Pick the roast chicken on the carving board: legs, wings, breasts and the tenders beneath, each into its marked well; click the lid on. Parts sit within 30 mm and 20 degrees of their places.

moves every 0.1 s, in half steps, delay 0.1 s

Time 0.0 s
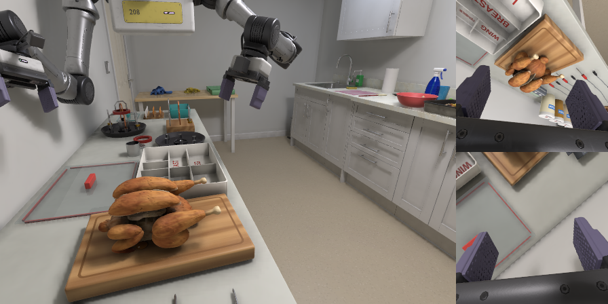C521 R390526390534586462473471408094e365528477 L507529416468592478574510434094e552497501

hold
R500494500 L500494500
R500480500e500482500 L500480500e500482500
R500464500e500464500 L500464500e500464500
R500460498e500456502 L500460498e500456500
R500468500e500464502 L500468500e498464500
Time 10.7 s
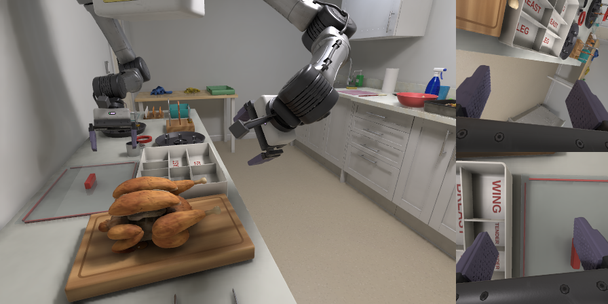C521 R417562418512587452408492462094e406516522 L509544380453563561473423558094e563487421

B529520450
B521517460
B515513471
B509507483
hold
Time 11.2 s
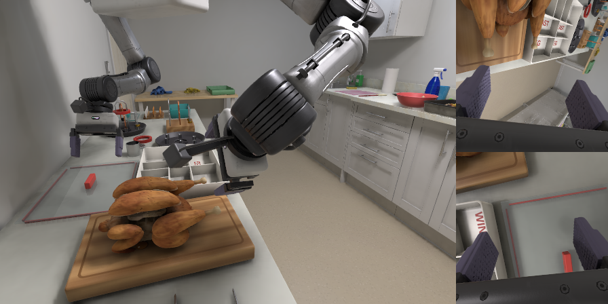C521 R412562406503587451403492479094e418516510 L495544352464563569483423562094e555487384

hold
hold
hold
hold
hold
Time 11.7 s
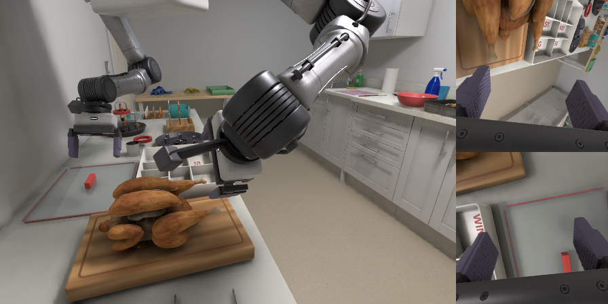C521 R411562406503587451402492480094e419516509 L494545351465563569484423562094e555487382

R495504512498500500500e511492510 L496516493
R488510527496498501460e520484524 L492536483500502500460
R477518553494494501460e519474545 L485562479500502500460
R467522569492494500460e489474568 L482576476500502500460
R461520585489492498500 L482570486
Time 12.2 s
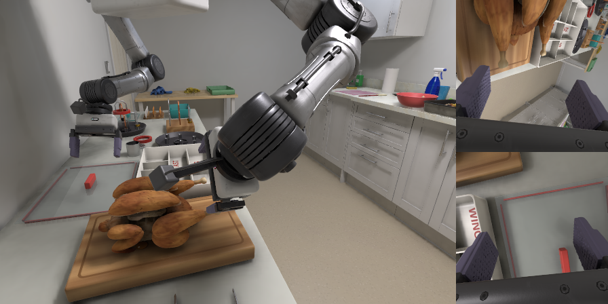C521 R409565411504586449403491478094e422512514 L493552348466563569484423562094e549492380

R458514592489490498460 L486550495498502500460
R459506594489490496460 L494526499498500499465
R459498594488490495468e397452596
R458486592488488491500e380442592 L500500500500500500500
R458476590489488488500e372432584
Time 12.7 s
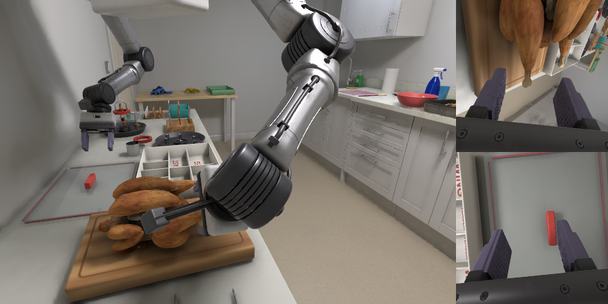C521 R398567435510580441405491471054e402503539 L490563346466564569484423562055e541498378

R460470583491488488500e370426568
R466466574490490486500e370422551
R476472553493492489500
R485480532496494493500
R493490514
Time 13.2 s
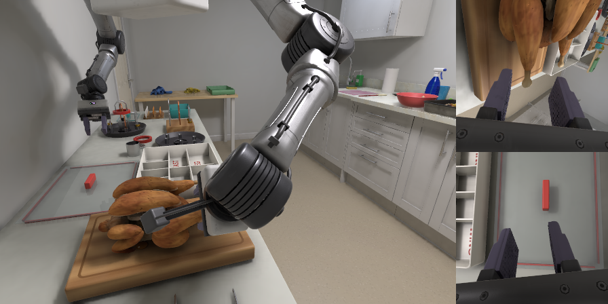C521 R388559456525573436408498462040e370484555 L490563346466563570485423562047e541498378

hold
hold
hold
L497506505
L495516512
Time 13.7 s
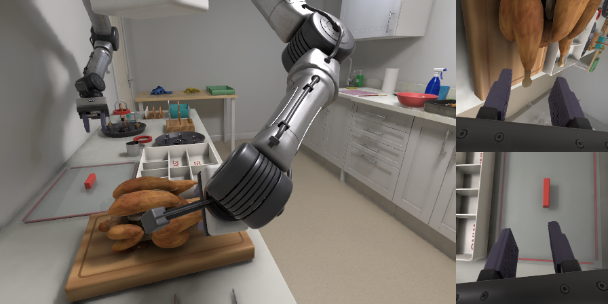C521 R387558458527572436408500461040e365481556 L490563346466563570485423562047e541498378

R500500502 L491528521
L486536528
R500500500 L485540530
L485536530
L488528526
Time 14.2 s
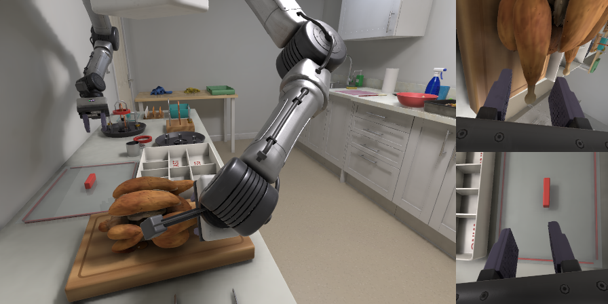C521 R387558458527572436408500461040e365481556 L487571352466563570485423562047e539501381

L490520519
L495512512
L497506507
hold
hold
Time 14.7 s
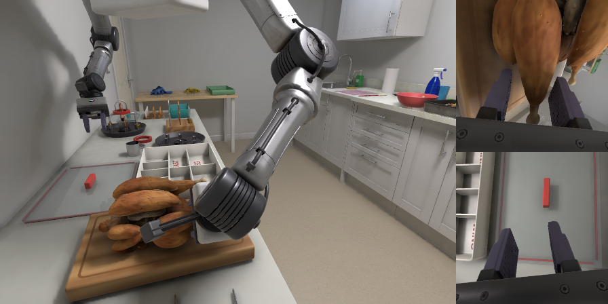C521 R387558458527572436408500461040e365481556 L485576356466563570485423562047e537504383

L500500500500500500475
hold
hold
hold
hold
hold
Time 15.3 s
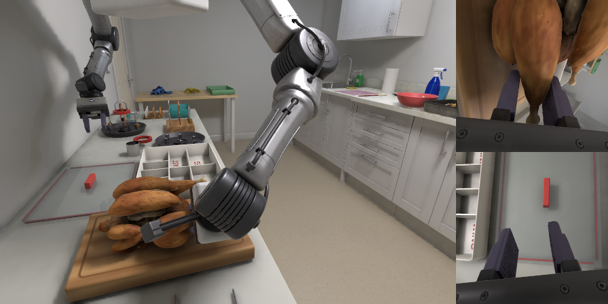C521 R387558458527572436408500461040e365481556 L485576357466563570485423562028e537504384

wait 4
L501498496498500500504
L503492493
L507478486
L509462479
L509440479
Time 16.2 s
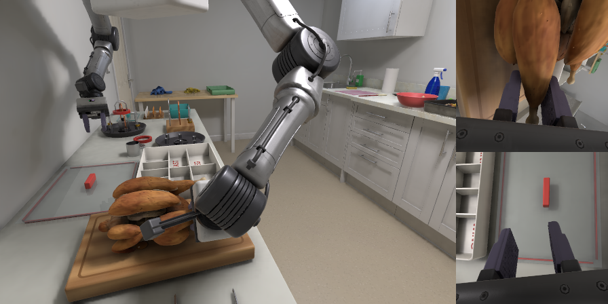C521 R387558458527572436408500461040e365481556 L485574356466564569485424563027e538503383

L507422488501498498500
L507414494499492494500
L502416501496486491500
L499430515495480487500
L496448528492474483500
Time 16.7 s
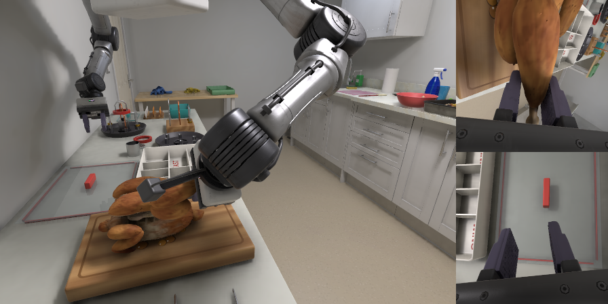C521 R387558458527572436408500461040e365481556 L487554353465567566478426564026e549494383

L494462545491472480500
L493472557491472480500
L490480570491470480500
L488488581489470480500
L486494590489472480500
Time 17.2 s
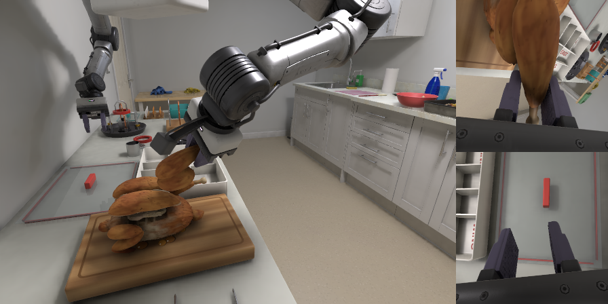C521 R387558458527572436408500461040e365481556 L485544366464579550449438560026e562483391

L486500596491472480500e521496563
L485506602492472481500e512510575
L486510604492472481500e505518583
L486514604492474481500e497524591
L485516602492476481500e488528604
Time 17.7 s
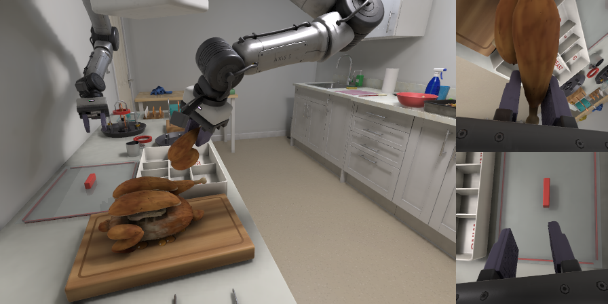C521 R387558458527572436408500461040e365481556 L481545392469589534424455548026e567483409

L485518602492476481500e480526614
L485522602492476481500e473522621
L485524602490476482500e468514627
L487526602490476482500
L487528602492476481500
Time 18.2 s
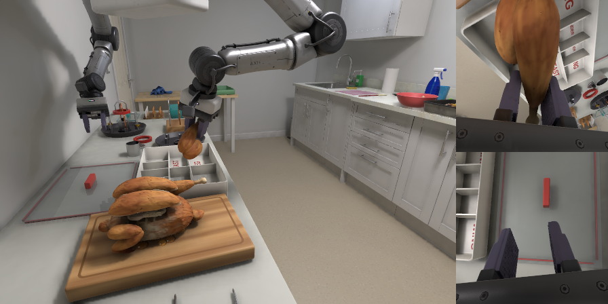C521 R387558458527572436408500461040e365481556 L477550420479596520409473531026e561489440

L487530602492476481500
L487532600490474482500
L489534599489474480500e458480582
L490536595491474480500e470496540
L490538589489472480500e474508521
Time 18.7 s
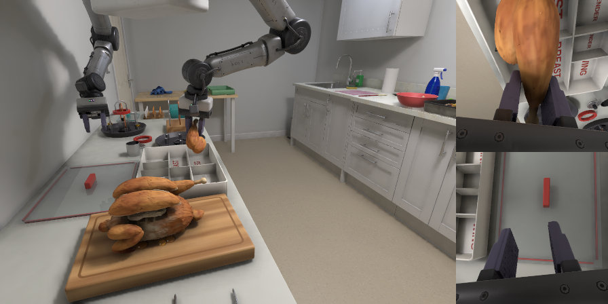C521 R387558458527572436408500461040e366481556 L473559447493599509401492510026e548485470

L491538584489470480500e467514518
L491538576491472480500e463520517
L492540563492474481500e463526509
L494542553492478483500e465532500
L497536538495484489500e473524498
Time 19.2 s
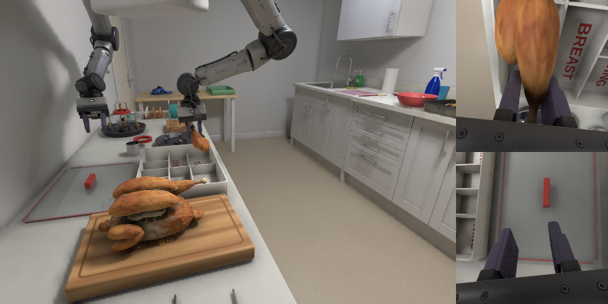C521 R387558458527572436408500461040e366481556 L470569469510599500402510484026e539489475

L499526523497492495500
L500512510
L500504502
hold
hold
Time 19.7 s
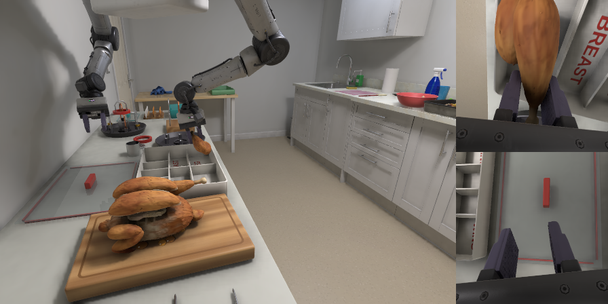C521 R387558458527572436408500461040e365481556 L470575475516599498404515476026e535492475

L500506500
L500516500500498498500
L498530500
L498540500
L500540502
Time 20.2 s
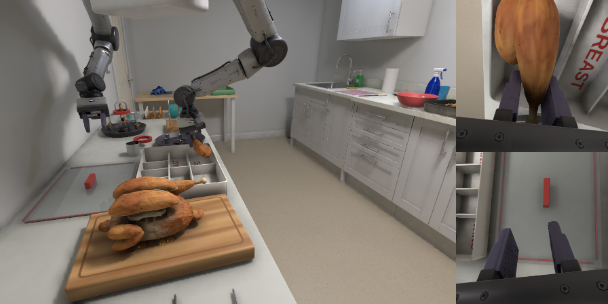C521 R387558458527572436408500461040e365481556 L470580475516599498404516475026e533494475

L502534501
L502526501
L502522500
L500516500
L500510500500500500510
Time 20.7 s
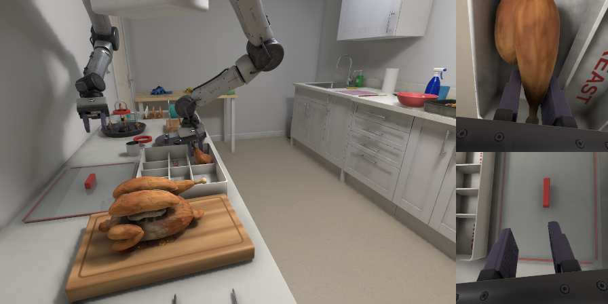C521 R387558458527572436408500461040e365481556 L470589475517599498404516475026e530497474

L500504500500500500509
hold
hold
hold
hold
hold
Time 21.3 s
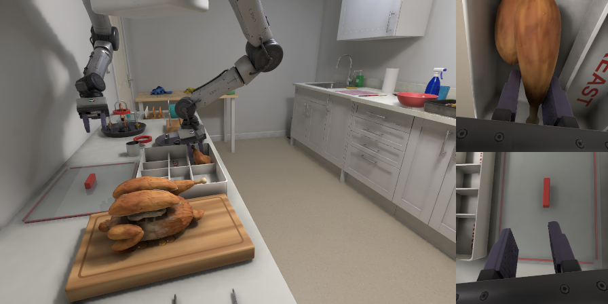C521 R387558458527572436408500461040e365481556 L470589475516599498404516475029e530498473

hold
hold
hold
hold
hold
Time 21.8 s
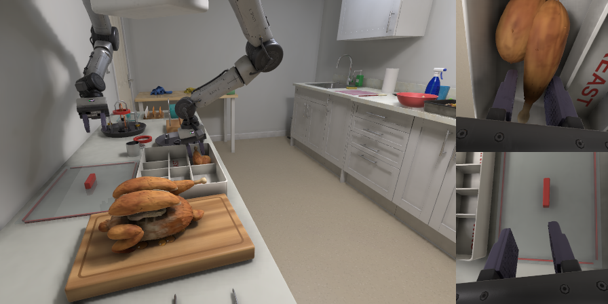C521 R387558458527572436408500461040e365481556 L470589475516599498404516475035e530498473

L500494500
L500486500e508498498
L500470500e513492501
L498456499e518484506
L497442497501504504500
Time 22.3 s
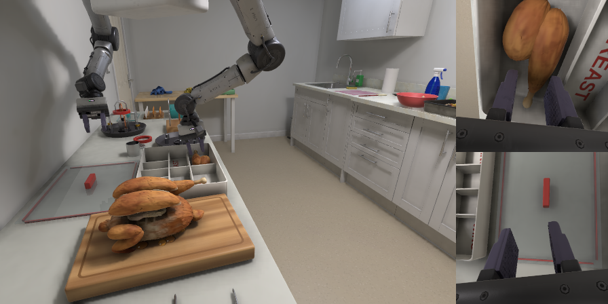C521 R387558458527572436408500461040e365481556 L470585475516599498404516475035e531497473

L498434492502510510500
L500434484506518515500
L500440473507524521512
L502448458506526523500
L505456450506528525500e561498426
